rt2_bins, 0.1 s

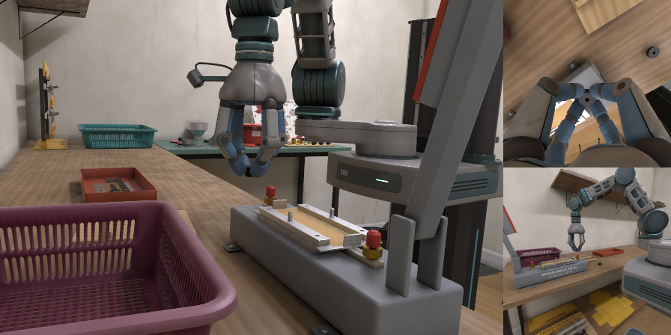R 510 106 133, 0 0 -100, -100 2 0, 18, tips 0 -18 157, 18 0 158, 0 18 157, -18 0 157. Camera 871 664 230, -54 -83 -15, -84 54 3

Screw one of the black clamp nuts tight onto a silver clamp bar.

0 131 146 128 128 128 141 251 128 128 128 128 128 128 128 128 128 128 128 128
